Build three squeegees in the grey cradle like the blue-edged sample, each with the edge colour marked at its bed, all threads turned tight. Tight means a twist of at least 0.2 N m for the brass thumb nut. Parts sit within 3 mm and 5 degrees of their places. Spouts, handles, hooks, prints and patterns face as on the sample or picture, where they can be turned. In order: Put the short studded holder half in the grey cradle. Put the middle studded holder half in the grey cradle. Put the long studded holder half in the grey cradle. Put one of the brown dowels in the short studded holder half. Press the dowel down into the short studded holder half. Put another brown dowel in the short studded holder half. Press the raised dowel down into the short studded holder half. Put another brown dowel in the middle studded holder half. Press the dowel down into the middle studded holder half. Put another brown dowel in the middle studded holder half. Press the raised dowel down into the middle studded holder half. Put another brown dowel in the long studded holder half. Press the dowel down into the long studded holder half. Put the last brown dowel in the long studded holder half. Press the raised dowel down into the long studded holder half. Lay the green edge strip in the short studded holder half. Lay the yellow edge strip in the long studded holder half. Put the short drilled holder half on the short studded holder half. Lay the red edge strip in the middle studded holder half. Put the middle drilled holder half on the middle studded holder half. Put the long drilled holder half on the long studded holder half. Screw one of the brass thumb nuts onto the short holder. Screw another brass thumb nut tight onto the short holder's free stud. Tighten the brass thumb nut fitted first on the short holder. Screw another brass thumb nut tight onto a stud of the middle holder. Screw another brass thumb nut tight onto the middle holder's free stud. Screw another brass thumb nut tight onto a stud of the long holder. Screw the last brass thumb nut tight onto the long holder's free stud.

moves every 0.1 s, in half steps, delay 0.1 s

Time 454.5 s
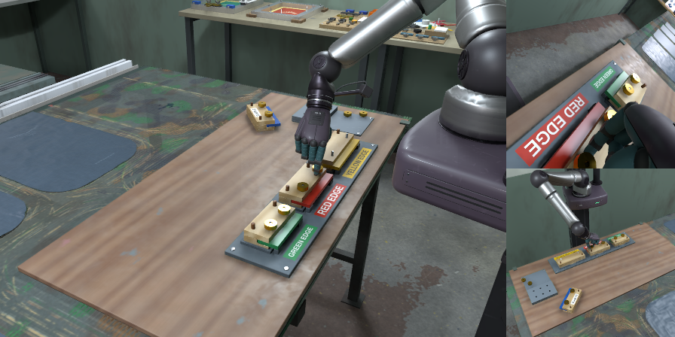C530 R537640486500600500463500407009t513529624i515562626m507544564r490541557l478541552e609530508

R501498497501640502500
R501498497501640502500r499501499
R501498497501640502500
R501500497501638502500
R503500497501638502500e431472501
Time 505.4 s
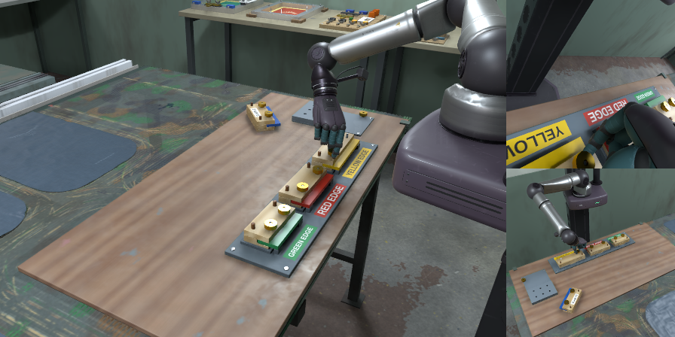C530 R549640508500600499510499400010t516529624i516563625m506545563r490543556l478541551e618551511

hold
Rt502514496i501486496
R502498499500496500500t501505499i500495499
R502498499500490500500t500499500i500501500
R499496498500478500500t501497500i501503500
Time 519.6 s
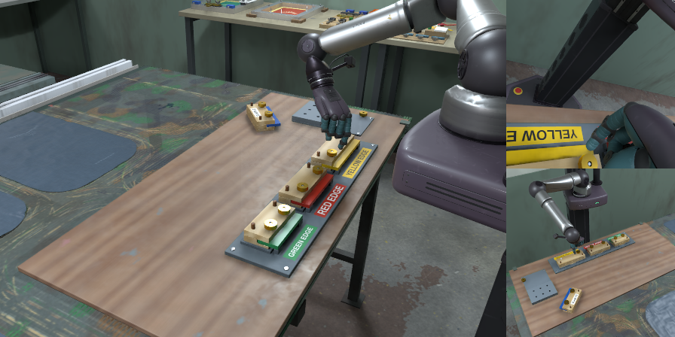C530 R552634514500600500544500410021t515522624i515572625m507543570r490541560l478540555e612546511

R566492631502412499500t500501500r500499504l501499503e462476503
R566496633501404497500e463470500
R567496634501400497500m500500501l500500501
R568496636501398497500l500500501
R568496636502398499500
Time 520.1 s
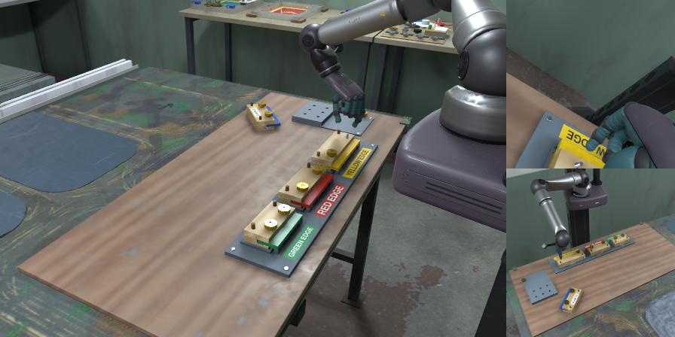C530 R564632540499600500585501447019t515523625i515571626m506543574r490540565l479539559e607542511

R568496636502398499500
R570496636504398498500
R568498636503398497500
R569498634503400497500
R566502633502408499500
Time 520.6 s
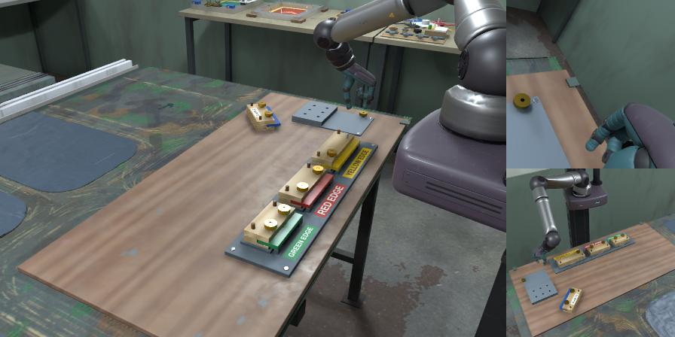C530 R577631568499600500599501514019t515523624i515571626m506543574r490540566l479539560e609538510

R562518622502428499500
R553536606502452499500
R537550573
R520550542e498554510
R507536517e500536504
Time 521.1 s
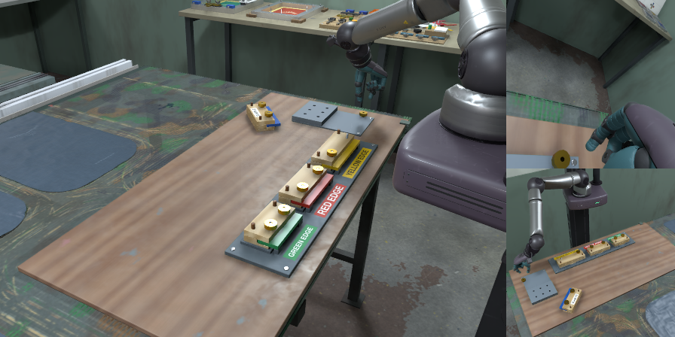C530 R588636591500600499583500556019t515523624i515571626m506543574r490540566l479539560e614543510

R503520503503498501500
hold
hold
R499500498
hold
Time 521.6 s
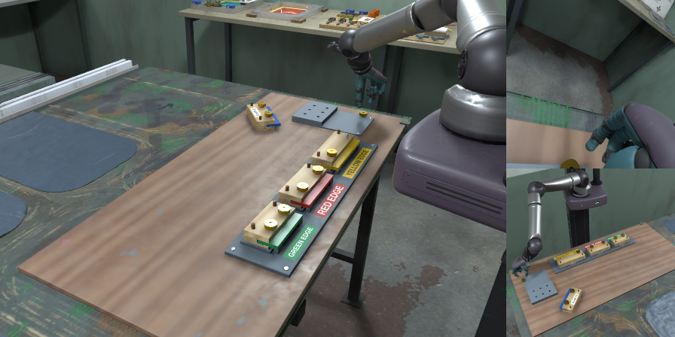C530 R589641594500600500582500558019t515523624i515571626m506543574r490540566l479539560e614548511

R499504498
R499516498500502500500
R497528499
R497536499500504500500
R499536498
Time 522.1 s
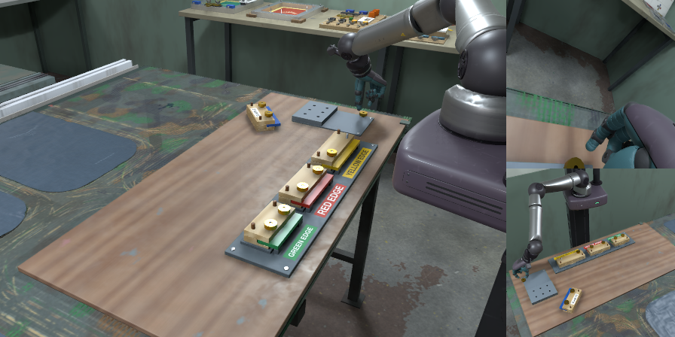C530 R589644594500600500582500557019t515523624i515571626m506543574r490540566l479539560e613549511

R498532496
R499520498
hold
R501504497
R501500497
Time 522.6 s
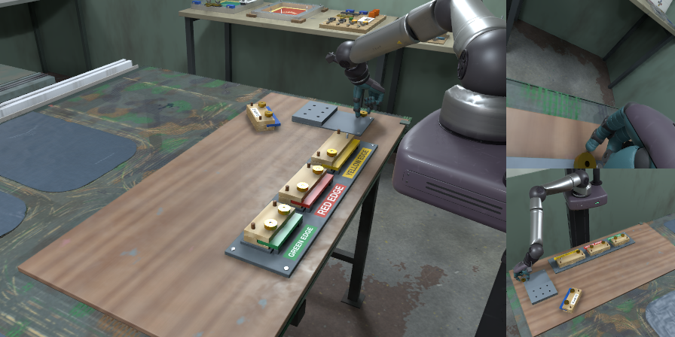C530 R589649594500600500583500556019t515523624i515571626m506543574r490540566l479539560e612553512

hold
hold
Rt500505500i499495500
hold
Rt500505500i500494500
Rt500505500i500494500
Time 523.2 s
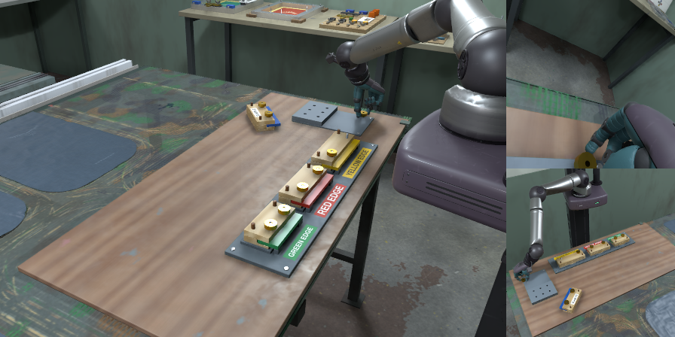C530 R589649594500600500583500556013t515527625i515567626m506543574r490540566l479539560e612554512

Rt500505500i501494500
Rt501504499i501495499
Rt501510497i501489497m500500498r500500498l500500498
Rt502517494i502484494m500500497r500500497l501500497
R501494497i502484494m500500497
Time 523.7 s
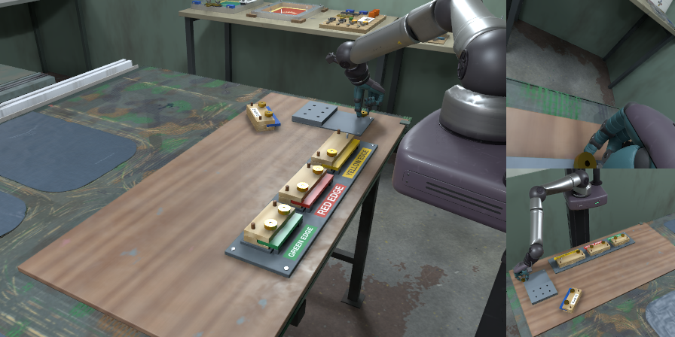C530 R589649594500600500583500556010t515529624i515564626m506543573r490540565l479539559e612554512

R501476497t502519494i503482494m500500497r500500497l501501497
R500452496m500500497r500500497
R495420487m500500497l500500498
R488398470500502500500m500500497r500500497l500500498
R474406437500506500500
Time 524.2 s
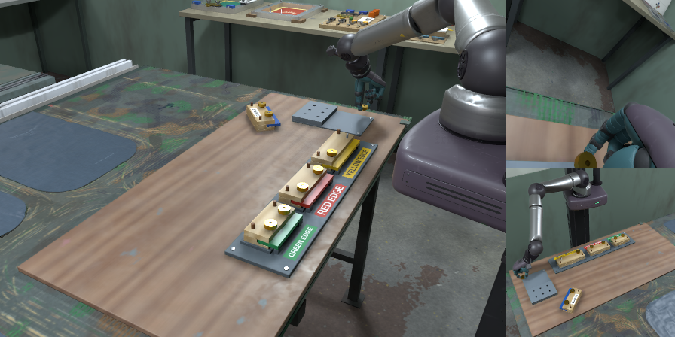C530 R589641593500600500583500556009t515530624i515563625m506544568r491540560l479540555e613549512

R460430404500510500500m500500497r500501497l500501498
R447462379500512500500e512440482
R442482368500514500500m500500497l500501498
R441494364499506498500m500501498r499501499
R442498368499492498500
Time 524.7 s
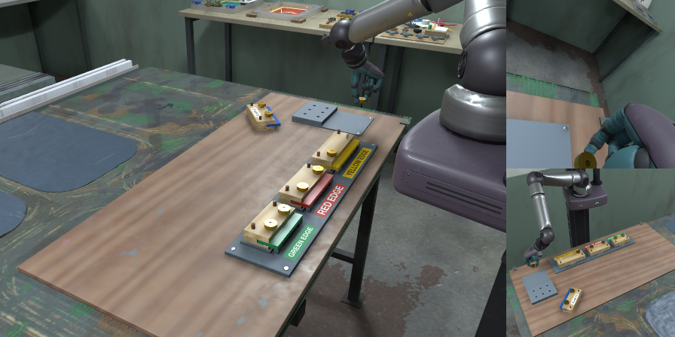C530 R580631573500600501586500550009t515530624i515564625m506544564r491541557l479541552e616535508

R453500387499450498500e522452475
R464498413498406501500m500501499r500502499l500501499e552450463
R476498437498374501500e577448450
R482498451498358501500e586454442
R483500459500354500500e588460437
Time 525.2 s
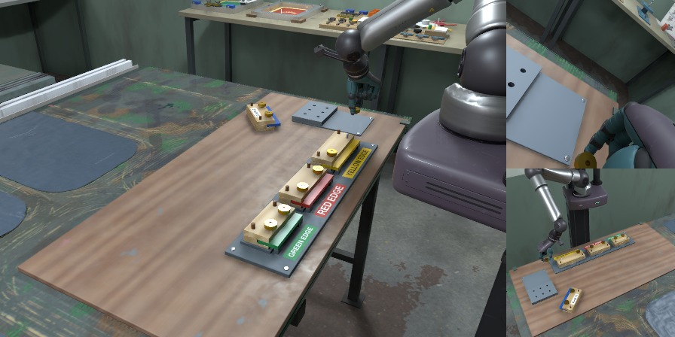C530 R572630555500600501553499585010t515530624i515564625m506545563r490543556l478542551e622525502

R485500465500352500500e580464436
R488498470500354500500e557460444
R491500473500358500500
R493500477500364500500
R492496482503372501500
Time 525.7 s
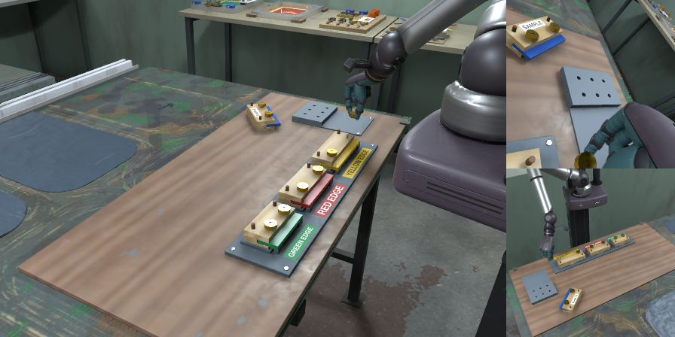C530 R570631548501600499458501591010t515530624i515564625m506545563r490543556l478542550e635516492

R492492486503374503500
R493490483502368504500
R496494480500360500500
R497498477499354498500
R496500476498352496500
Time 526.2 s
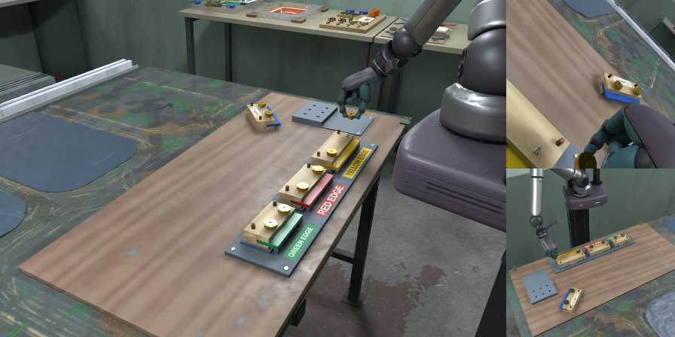C530 R567630545499600502402499521010t515530624i515564625m506545563r490543556l478542550e618508493

R497500477498352496500e441556551
R495500478498352496500e434558549
R495500478499352498500e426556546
R491498480499352498500t504518495
R491498480499352498500
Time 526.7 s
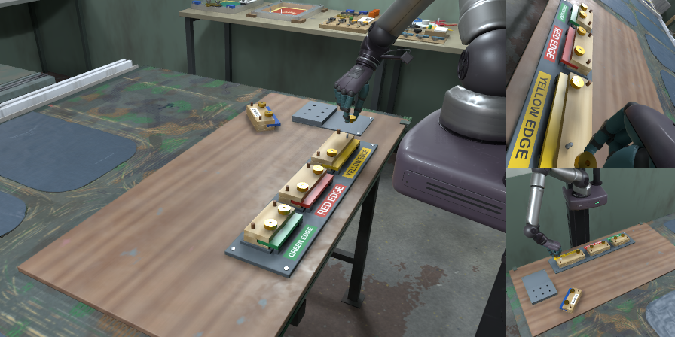C530 R567631541500600501431501428010t515530624i515564625m506545563r490543556l478542550e607517502

R490498480499354498500
R487500479499358498500
R486500478499374498500
R485500474499404498500e456500499
R485500476500438500500t501518494e482500499
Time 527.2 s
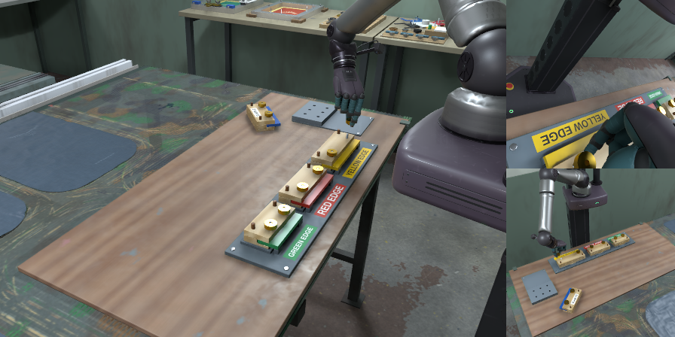C530 R565631536500600501519501402010t516530624i515564625m506545563r490543556l478542550e591522506

R490500482500468500500
R496500491500486500500
R498500496
hold
hold
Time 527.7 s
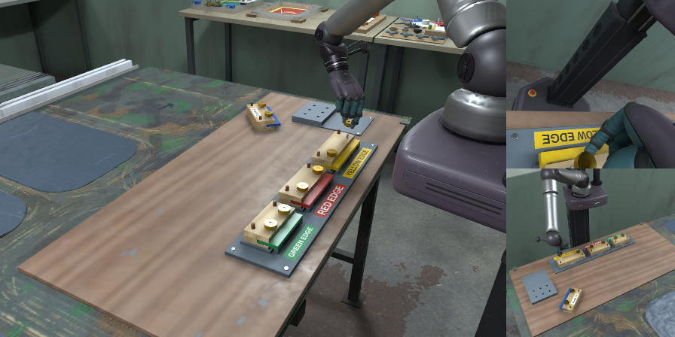C530 R564631534500600500539500408009t516530624i515564625m506545563r490543556l478542550e589522505

R499512498
R501524497
R501530497
R501524497
hold
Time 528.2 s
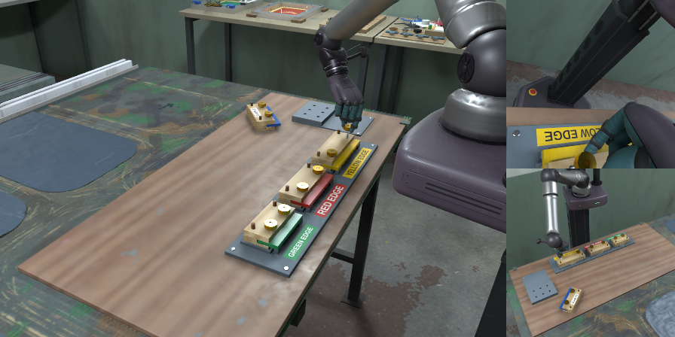C530 R563635534500600500539500408009t516530624i515564625m506545563r490543556l478542550e589524506

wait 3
R499500498
R501502497
R501504497
R502506499
R502508499
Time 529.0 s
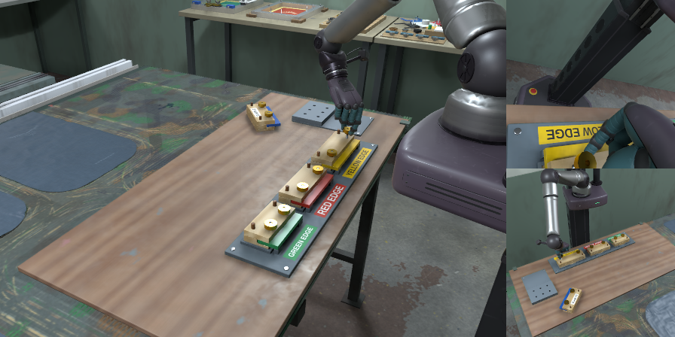C530 R563636534500600500539500408009t516530624i515564625m506545563r490543556l478542550e588525507

R500510500
R499512498
R501512497
R501510497
hold
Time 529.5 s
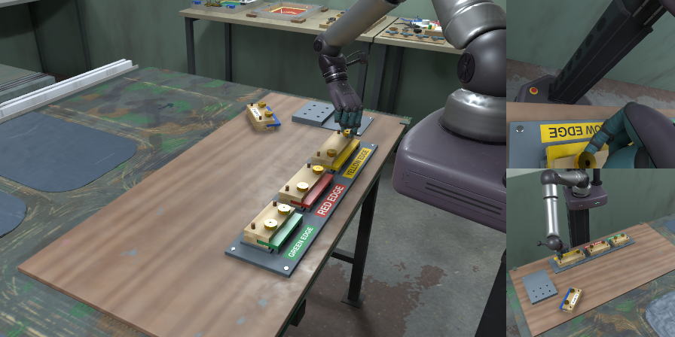C530 R563639534500600500539500408009t516530624i515564625m506545563r490543556l478542550e588527507

hold
R501498497
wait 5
R501500497500502500500
R501500497500536500500t501519494i503481493
R501500497500580500500
R501500497501620502500
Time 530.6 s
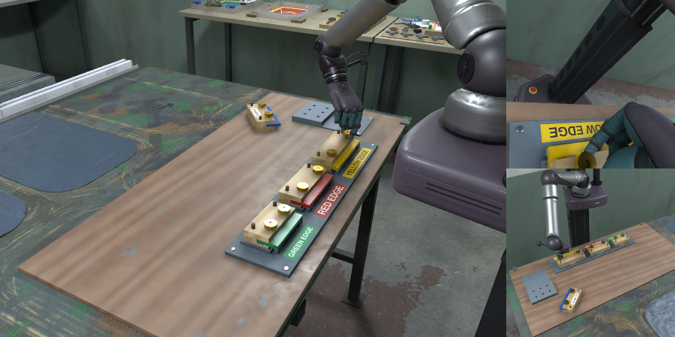C530 R564639534500600500535500406009t515530624i515563625m506545563r490543556l478542550e589527508

R500500500501638502500
R500498500501646502500
R500498500499648503500
R500498500499648503500
R500498500499648503500
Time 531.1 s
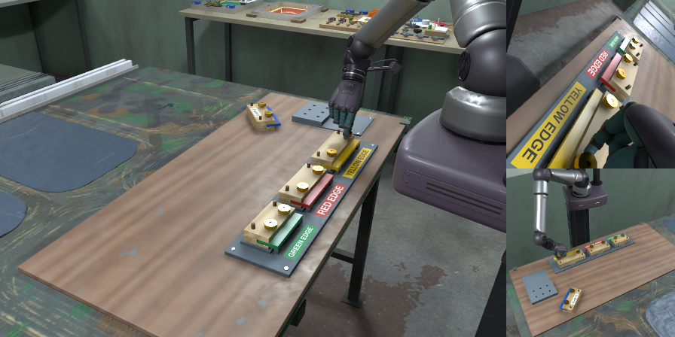C530 R564639534500600501449501414009t513530624i515563625m506545563r490543556l478542550e604524506

R500500500500648500500t504519494i503482494
R500500500500648500500
R500500500501648502500
R502500499501648502500
R504500498500644500500
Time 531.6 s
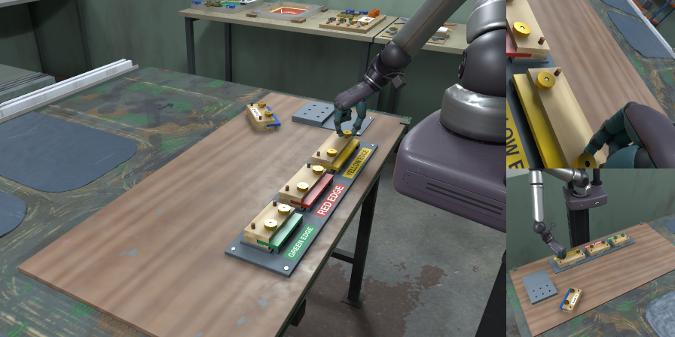C530 R563639534500600500400500499010t514529624i515562625m506545563r490543556l478542550e620515498

R505502496499640498500e626568469
R505500496499638498500e609592485
R504498498502638499500t505521494i503483495
R502498499503640501500
R500498500504644500500e478592555
